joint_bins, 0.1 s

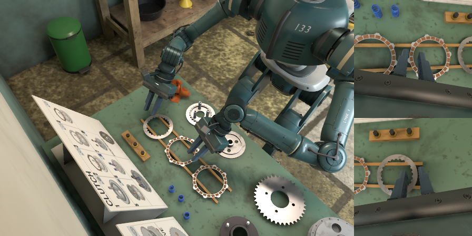R joints 38 28 -32 109 -150 90 28, 551 -170 56, 59 11 -80, 20 -98 1, 23. L joints 57 26 -61 104 -145 84 49, 552 65 56, 58 -15 -80, -23 -97 1, 20. Torso joints 312. Base. Camera 886 377 889, -38 -45 -81, -77 64 0

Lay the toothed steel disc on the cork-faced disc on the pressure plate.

127 127 127 123 126 123 128 54 126 127 127 123 126 123 127 46 128 128 128 128
